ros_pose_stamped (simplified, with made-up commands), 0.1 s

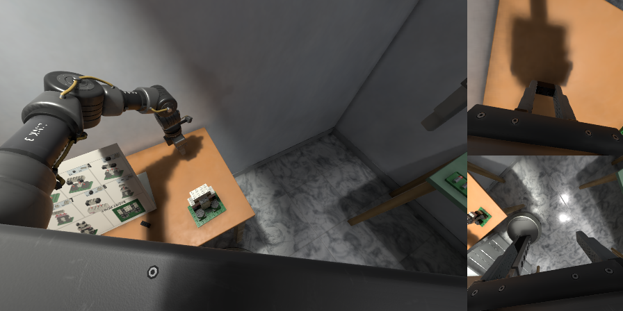R 371 -350 521, 0 0 -100, 18 -98 0, 110. L 586 300 43, 0 0 -100, -73 -68 -1, 30. Camera 121 7 738, 55 6 -83, 10 -99 0
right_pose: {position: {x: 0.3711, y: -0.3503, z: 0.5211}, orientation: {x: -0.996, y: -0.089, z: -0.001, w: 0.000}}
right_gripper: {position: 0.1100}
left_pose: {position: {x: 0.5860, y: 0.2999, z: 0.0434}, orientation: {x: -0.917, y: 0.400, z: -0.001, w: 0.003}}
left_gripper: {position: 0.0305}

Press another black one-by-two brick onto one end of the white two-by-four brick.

right_pose: {position: {x: 0.3706, y: -0.3504, z: 0.5213}, orientation: {x: -0.996, y: -0.088, z: -0.002, w: 0.000}}
left_pose: {position: {x: 0.5507, y: 0.2731, z: 0.0703}, orientation: {x: -0.916, y: 0.402, z: 0.000, w: 0.001}}
left_gripper: {position: 0.0005}
